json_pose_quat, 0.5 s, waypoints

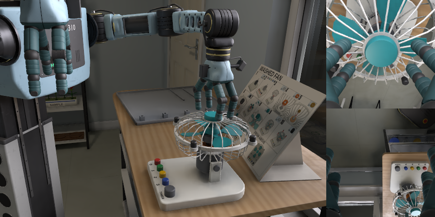R 342 -292 371, 0 0 -100, -57 82 0, 112, tips 19 -66 131, 19 66 131, -19 66 131, -19 -66 131. L 549 53 224, 0 -1 -100, 75 -66 1, 72, tips 18 45 131, 19 -44 131, -19 -43 131, -19 44 131. Base. Camera 676 -653 483, -34 88 -34, 93 36 1
{"right": {"position": [0.342, -0.292, 0.371], "rotation": [0.001, 0.299, -0.954, -0.002], "gripper": 0.112, "thumb": [0.019, -0.066, 0.131], "index": [0.019, 0.066, 0.131], "middle": [-0.019, 0.066, 0.131], "ring": [-0.019, -0.066, 0.131]}, "left": {"position": [0.549, 0.053, 0.224], "rotation": [0.005, 0.912, 0.410, -0.003], "gripper": 0.072, "thumb": [0.018, 0.045, 0.131], "index": [0.019, -0.044, 0.131], "middle": [-0.019, -0.043, 0.131], "ring": [-0.019, 0.044, 0.131]}, "base": [0.000, 0.000, 0.000]}

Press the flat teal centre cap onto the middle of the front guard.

{"right": {"position": [0.343, -0.292, 0.370], "rotation": [0.001, 0.299, -0.954, -0.001]}, "left": {"position": [0.543, 0.056, 0.266], "gripper": 0.070, "thumb": [0.018, 0.044, 0.131], "ring": [-0.019, 0.043, 0.131]}}
